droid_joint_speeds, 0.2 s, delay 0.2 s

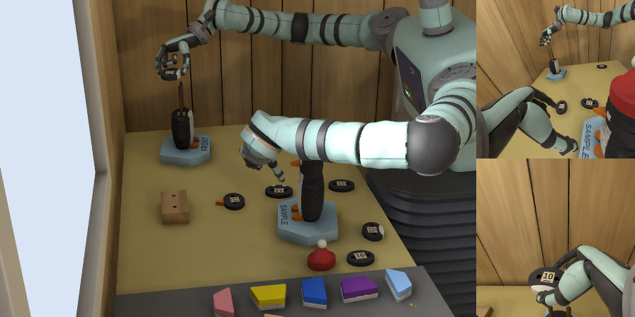R joints 70 64 -34 90 89 -60 86, 685 -201 236, 19 72 -67, 97 -25 -1, 31, tips 13 8 104, 13 66 105, 6 38 52. L joints 84 84 -71 105 151 -61 -1, 490 197 151, -39 -32 -87, -64 77 0, 44, tips 13 0 104, 13 -77 105, 5 -36 62. Torso joints 151. Base. Camera 625 1424 805, -6 -89 -45, -100 8 -2

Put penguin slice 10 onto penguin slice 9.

[-0.16, 0.07, 0.02, 0.13, -0.13, 0.10, 0.08, 0.80, 0.000, 0.000, 0.000, 0.000, 0.000, 0.000, 0.000, 0.000, 0.000, 0.00, -0.01, 0.00, -0.01, 0.00, -0.01, 0.00, 0.45, 0.000, 0.000, 0.000, 0.000, 0.000, 0.000, 0.000, 0.000, 0.000, 0.000, 0.000, 0.000, 0.00]
